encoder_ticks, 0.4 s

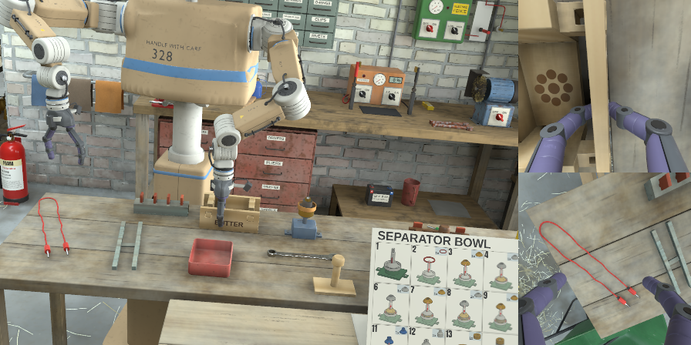R joints 100 39 -120 107 -60 4 83, 370 -262 200, 0 10 -100, 29 95 9, 93, tips 0 -55 146, 0 55 146. L joints 65 22 -111 92 -62 -25 -14, 295 192 29, 0 2 -100, 99 12 0, 5, tips 0 10 145, 0 -12 146. Torso joints 665. Base. Camera 1764 449 812, -92 -10 -38, -14 99 9
3191,2486,685,3263,1362,2088,2995,93,0,-55,146,0,55,146,2788,2293,790,3098,1346,1765,1887,5,0,10,145,0,-12,146,665,0,0,2048

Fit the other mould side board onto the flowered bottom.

3191,2486,685,3262,1362,2089,2995,93,0,-56,146,0,55,146,2773,2297,786,3141,1337,1734,1922,0,0,-21,125,0,34,110,665,0,0,2048
